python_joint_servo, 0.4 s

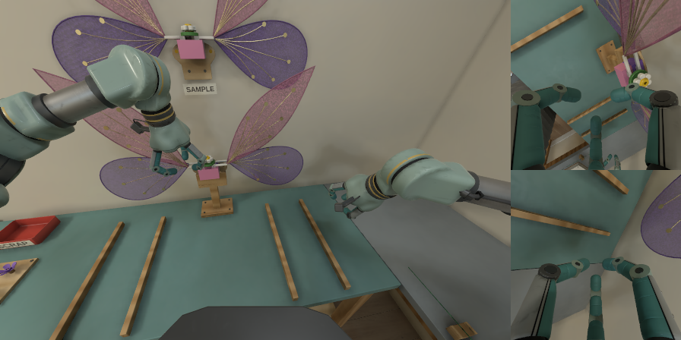R joints 97 64 -88 131 94 -90 98, 496 -266 217, 56 9 -82, 83 -4 56, 23, tips 0 -19 146, 17 10 146, -16 9 146. L joints 108 40 -80 102 141 -125 -60, 513 195 331, 23 -3 -97, 95 22 22, 47, tips 0 31 132, 27 -16 133, -28 -16 133. Torso joints 323. Base. Head 0 34. Camera 114 -1 596, 82 0 -57, 0 -100 0
right.servo_j([1.694, 1.117, -1.544, 2.291, 1.647, -1.578, 1.707])
right.gripper.move(0.023)
right.move_thumb(0.000, -0.019, 0.146)
right.move_index(0.017, 0.010, 0.146)
right.move_middle(-0.016, 0.009, 0.146)
left.servo_j([1.892, 0.704, -1.393, 1.778, 2.469, -2.185, -1.053])
left.gripper.move(0.047)
left.move_thumb(0.000, 0.031, 0.132)
left.move_index(0.027, -0.016, 0.133)
left.move_middle(-0.028, -0.016, 0.133)
torso.move(0.323)
base.move(0.000, 0.000, 0.000)
head.move(-0.001, 0.602)

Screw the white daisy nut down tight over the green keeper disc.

right.servo_j([1.693, 1.115, -1.544, 2.288, 1.646, -1.578, 1.705])
right.move_thumb(0.000, -0.020, 0.146)
right.move_index(0.018, 0.011, 0.146)
right.move_middle(-0.017, 0.010, 0.146)
left.servo_j([1.958, 0.938, -1.406, 2.092, 2.422, -2.111, -0.829])
left.move_thumb(0.000, 0.032, 0.133)
left.move_middle(-0.027, -0.016, 0.133)
